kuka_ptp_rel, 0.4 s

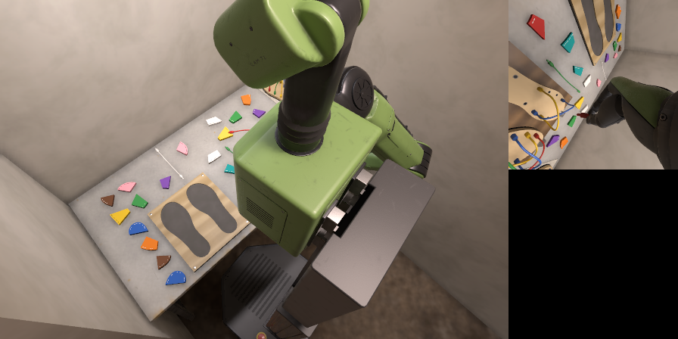R joints -43 28 122 -28 -58, 312 -296 176, 61 -57 -55, 48 82 -32, 0, tips 15 39 125, 17 54 126, 7 44 68, -10 41 60. Torso joints 916. Base. Camera -65 247 1105, 30 -39 -87, -77 -63 1

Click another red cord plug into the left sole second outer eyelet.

PTP_REL {A1 2.90, A2 -4.91, A3 -3.03, A4 0.99, A5 -1.49}
